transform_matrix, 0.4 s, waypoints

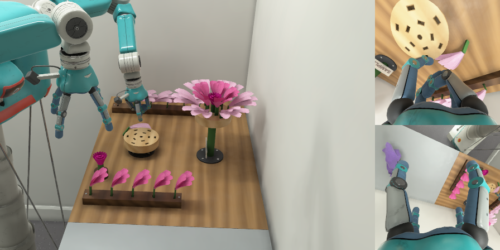R 512 -152 447, 0 0 -100, 0 100 0, 126, tips 0 -73 123, 72 0 123, 0 72 123, -72 0 123. L 321 413 112, 15 6 -99, -84 -51 -16, 0, tips 0 -23 80, 20 0 123, 0 6 96, -20 0 123. Base. Camera 1065 -817 946, -35 78 -52, 90 43 4
right matrix: -1.000 0.001 -0.002 0.512 0.001 1.000 0.000 -0.152 0.002 0.000 -1.000 0.447; gripper: 0.126; thumb: 0.000 -0.073 0.123; index: 0.072 0.000 0.123; middle: 0.000 0.072 0.123; ring: -0.072 0.000 0.123
left matrix: 0.517 -0.843 0.147 0.321 -0.855 -0.515 0.057 0.413 0.027 -0.155 -0.987 0.112; gripper: 0.000; thumb: 0.000 -0.023 0.080; index: 0.020 0.000 0.123; middle: 0.000 0.006 0.096; ring: -0.020 0.000 0.123
base: 0.000 0.000 0.000

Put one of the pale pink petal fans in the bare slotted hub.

left matrix: 0.630 -0.773 -0.080 0.265 -0.773 -0.612 -0.166 0.435 0.079 0.166 -0.983 0.080; thumb: 0.000 -0.024 0.085; middle: 0.000 0.013 0.084; ring: -0.020 0.000 0.124
